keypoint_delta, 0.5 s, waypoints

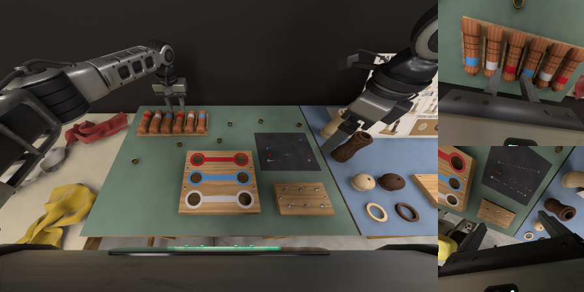R 292 273 226, 0 100 0, 76 0 65, 110. L -175 407 476, 0 100 -1, -100 0 0, 39. Base. Head 0 55. Camera 485, 0 82 57, 100 0 0

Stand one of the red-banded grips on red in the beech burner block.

R500500500 L500547502499500503499500503 B500500500
